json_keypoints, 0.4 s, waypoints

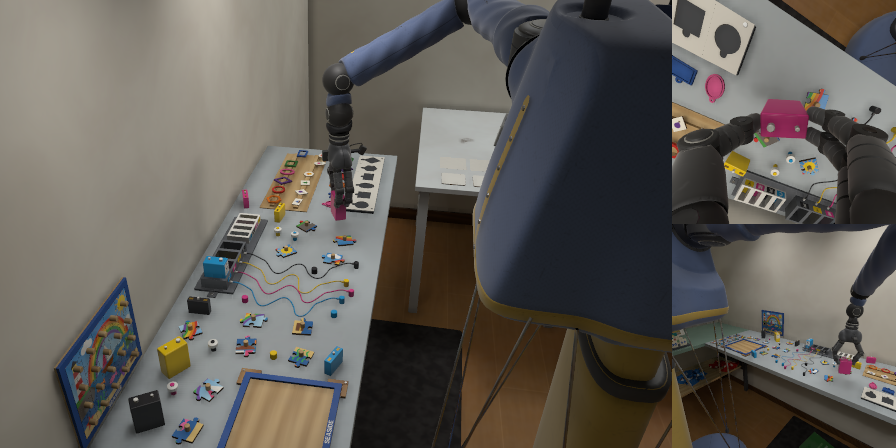R 524 -603 922, -1 1 -100, -43 90 2, 55, tips 0 -39 177, 15 38 178, -15 38 178. Base. Camera 265 1012 1842, 14 -84 -53, -99 -17 1
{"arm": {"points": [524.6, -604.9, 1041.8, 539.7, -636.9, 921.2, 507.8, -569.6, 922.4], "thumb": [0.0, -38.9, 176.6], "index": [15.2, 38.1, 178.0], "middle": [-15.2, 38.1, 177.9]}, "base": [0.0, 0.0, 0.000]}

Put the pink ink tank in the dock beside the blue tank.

{"arm": {"points": [592.5, -531.3, 1054.1, 591.3, -559.8, 933.8, 594.2, -500.5, 934.4], "thumb": [0.0, -22.0, 172.6], "index": [15.2, 24.5, 175.1], "middle": [-15.2, 24.4, 175.1]}, "base": [0.0, 0.0, -0.001]}
